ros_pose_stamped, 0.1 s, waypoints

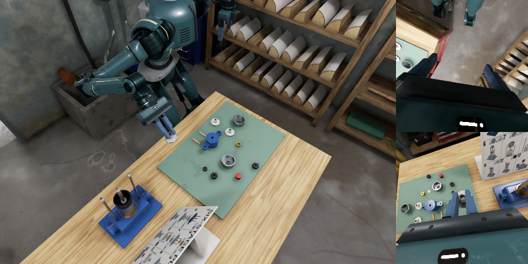R 309 -554 239, 71 -23 -67, -31 -95 -1, 16. L 271 98 272, 0 0 -100, 0 100 0, 110. Base. Camera 599 -1000 937, -23 56 -79, 91 41 2
right_pose: {position: {x: 0.3090, y: -0.5543, z: 0.2389}, orientation: {x: 0.902, y: -0.143, z: 0.402, w: 0.061}}
right_gripper: {position: 0.0158}
left_pose: {position: {x: 0.2711, y: 0.0977, z: 0.2723}, orientation: {x: 0.000, y: -1.000, z: 0.000, w: 0.001}}
left_gripper: {position: 0.1100}
base: {forward: 0.0000, left: 0.0000, turn_left: 0.000}

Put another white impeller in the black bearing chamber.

right_pose: {position: {x: 0.2573, y: -0.6311, z: 0.2563}, orientation: {x: 0.905, y: -0.130, z: 0.402, w: 0.058}}
right_gripper: {position: 0.0132}
left_pose: {position: {x: 0.2713, y: 0.0976, z: 0.2727}, orientation: {x: 0.000, y: -1.000, z: 0.000, w: 0.000}}
base: {forward: 0.0001, left: 0.0003, turn_left: 0.000}
